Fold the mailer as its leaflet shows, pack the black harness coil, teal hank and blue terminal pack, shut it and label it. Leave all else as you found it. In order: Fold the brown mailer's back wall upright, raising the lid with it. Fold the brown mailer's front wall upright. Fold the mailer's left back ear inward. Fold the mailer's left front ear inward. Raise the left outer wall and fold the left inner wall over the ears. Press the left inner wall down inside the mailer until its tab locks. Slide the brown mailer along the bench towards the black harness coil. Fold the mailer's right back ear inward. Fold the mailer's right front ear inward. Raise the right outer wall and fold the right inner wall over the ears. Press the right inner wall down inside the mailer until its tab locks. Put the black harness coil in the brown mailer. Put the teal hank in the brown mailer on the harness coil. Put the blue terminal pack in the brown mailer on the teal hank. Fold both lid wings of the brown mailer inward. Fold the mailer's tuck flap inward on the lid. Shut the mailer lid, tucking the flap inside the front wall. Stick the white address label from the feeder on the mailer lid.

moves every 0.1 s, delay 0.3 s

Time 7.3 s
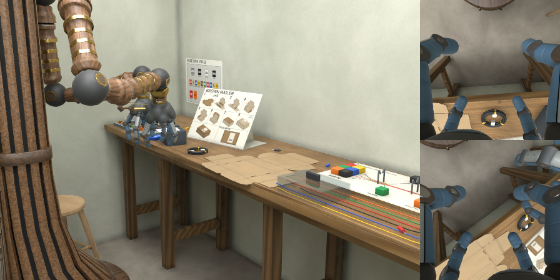C513 R446606731491589544560469574110t500435679i564500679m500564679r436500679e410541605 L427617770500600500403500526139t500579679i579500679m500421679r421500679e325570779

R499487501e500482502 L499487500e500481500
R499495501e499491501 L498494500
L498499501
hold
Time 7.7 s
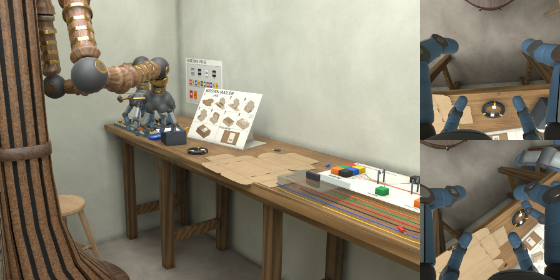C513 R446599731491589544560469574110t500435679i564500679m500564679r436500679e410532605 L427609770500600500404500526139t500579679i579500679m500421679r421500679e325561779

hold
hold
R498499500 B501499500
B504495500
